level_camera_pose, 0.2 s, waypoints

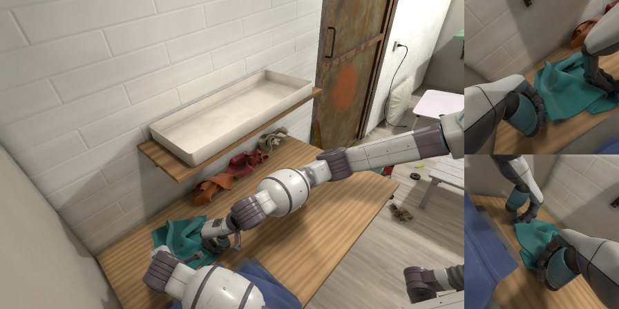R -144 826 523, -4 100 1, -93 -4 37, 0, tips 23 56 146, 30 72 151, 6 79 151. L -298 826 440, -2 100 3, 62 4 -79, 3, tips 22 -52 147, 30 -74 151, 6 -78 151. Base. Camera 844, -7 61 79, 99 11 0
R464707381496600501407496537000t500500500i500500500m500500500 L425706360498600503562504421003t500500500i500500500m500500500 B500500500

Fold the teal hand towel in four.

R465708380496600501407496537000t500503501i499492499m500494501 L426708359498600502562503421000t501493499i499510498m500505500 B499500500
